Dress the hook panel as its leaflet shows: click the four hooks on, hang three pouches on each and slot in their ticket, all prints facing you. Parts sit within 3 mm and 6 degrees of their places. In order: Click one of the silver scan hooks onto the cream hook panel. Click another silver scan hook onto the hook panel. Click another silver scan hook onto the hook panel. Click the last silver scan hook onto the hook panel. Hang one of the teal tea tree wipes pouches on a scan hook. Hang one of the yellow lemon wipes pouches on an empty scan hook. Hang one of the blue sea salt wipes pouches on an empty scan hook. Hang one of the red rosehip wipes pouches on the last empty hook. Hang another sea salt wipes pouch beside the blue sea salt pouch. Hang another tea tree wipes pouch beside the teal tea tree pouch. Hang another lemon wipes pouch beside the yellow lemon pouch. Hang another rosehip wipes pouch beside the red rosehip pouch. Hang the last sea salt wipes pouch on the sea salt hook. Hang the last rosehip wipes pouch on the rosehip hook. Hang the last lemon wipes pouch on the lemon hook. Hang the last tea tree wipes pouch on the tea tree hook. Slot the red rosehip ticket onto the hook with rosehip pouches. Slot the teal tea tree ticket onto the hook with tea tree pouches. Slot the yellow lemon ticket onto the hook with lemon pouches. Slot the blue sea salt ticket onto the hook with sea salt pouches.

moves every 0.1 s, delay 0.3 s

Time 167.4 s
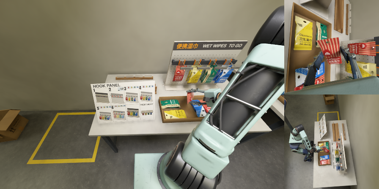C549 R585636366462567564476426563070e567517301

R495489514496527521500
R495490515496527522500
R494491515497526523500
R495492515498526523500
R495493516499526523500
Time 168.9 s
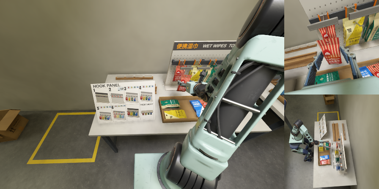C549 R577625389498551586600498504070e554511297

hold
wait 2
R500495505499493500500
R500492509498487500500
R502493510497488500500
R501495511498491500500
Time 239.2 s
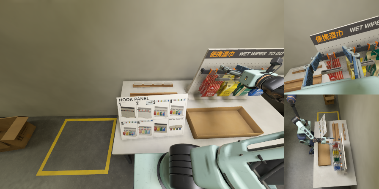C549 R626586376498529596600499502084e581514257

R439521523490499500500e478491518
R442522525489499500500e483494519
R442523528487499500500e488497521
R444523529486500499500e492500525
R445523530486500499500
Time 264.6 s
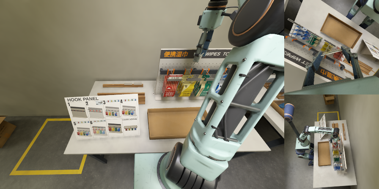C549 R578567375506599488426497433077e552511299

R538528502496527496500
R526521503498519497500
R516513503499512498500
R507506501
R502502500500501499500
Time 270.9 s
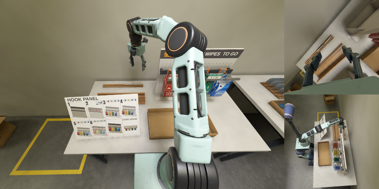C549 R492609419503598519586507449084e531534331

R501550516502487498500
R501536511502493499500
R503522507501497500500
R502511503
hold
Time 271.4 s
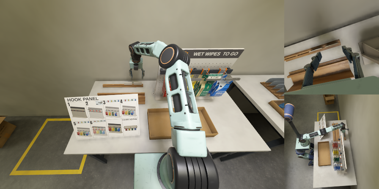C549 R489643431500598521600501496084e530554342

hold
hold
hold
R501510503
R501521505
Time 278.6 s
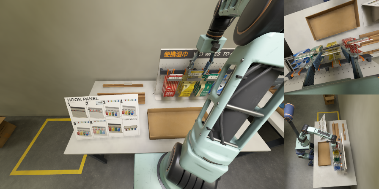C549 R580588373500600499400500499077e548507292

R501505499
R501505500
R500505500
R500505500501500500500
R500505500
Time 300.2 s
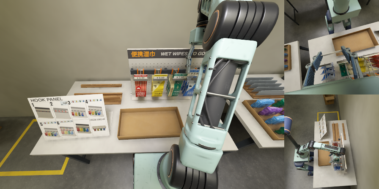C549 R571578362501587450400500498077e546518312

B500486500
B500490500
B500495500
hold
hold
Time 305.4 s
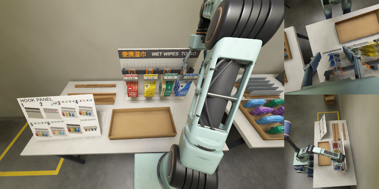C549 R574587373500597475400500499088e546516310

R501482470
R500488479
R500494488
hold
R500499499
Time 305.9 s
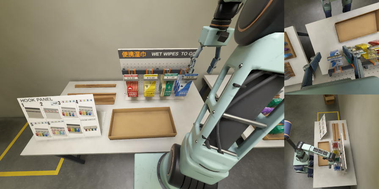C549 R574575358500599488400500498088e541504285

hold
hold
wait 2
R500500501
hold
hold
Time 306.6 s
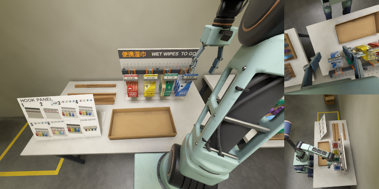C549 R574574355500599487400500498088e540503283

hold
hold
hold
hold
hold
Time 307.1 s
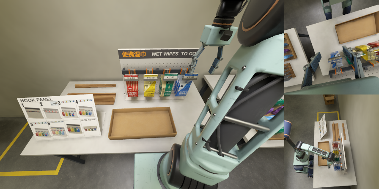C549 R574574356500599487400500498088e540503283

hold
hold
hold
hold
hold
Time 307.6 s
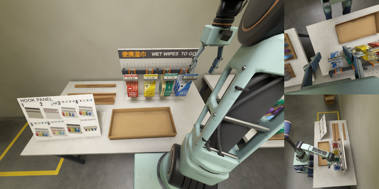C549 R574574356500599487400500498088e540503283

done
